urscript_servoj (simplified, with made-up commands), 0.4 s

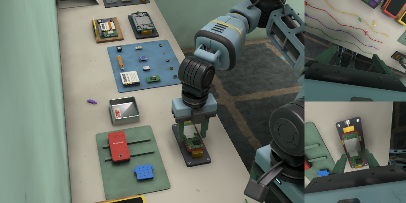R joints 54 110 -28 127 102 -74 129, 349 -461 44, 1 0 -100, -98 21 -1, 55. L joints 153 5 -86 85 -61 98 -97, 430 -46 242, 0 0 -100, 0 -100 0, 110. Torso joints 311. Camera 777 227 805, -32 -71 -62, -91 42 -2
right: servoj([0.9467, 1.9243, -0.4860, 2.2155, 1.7804, -1.2907, 2.2512])
right: rq_move(127)
left: servoj([2.6715, 0.0877, -1.5041, 1.4868, -1.0598, 1.7131, -1.6852])
left: rq_move(0)
set_torso([0.311])

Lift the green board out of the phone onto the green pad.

right: rq_move(169)
